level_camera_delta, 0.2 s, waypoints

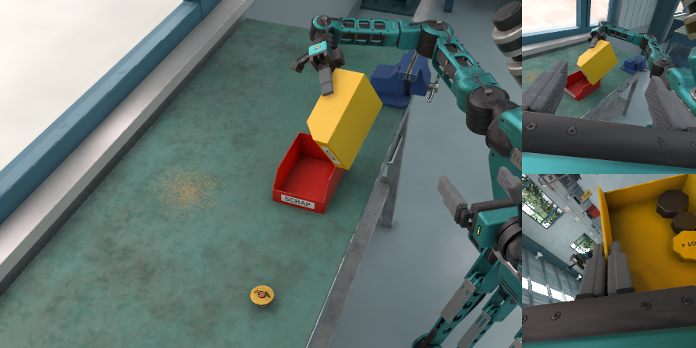R 140 890 1304, 2 30 -96, 46 85 27, 7. L 323 699 759, -21 7 97, 98 3 21, 94. Camera 1161, -2 66 75, 100 3 0

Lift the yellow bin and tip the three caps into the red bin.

R478516526484512481493 L500500500
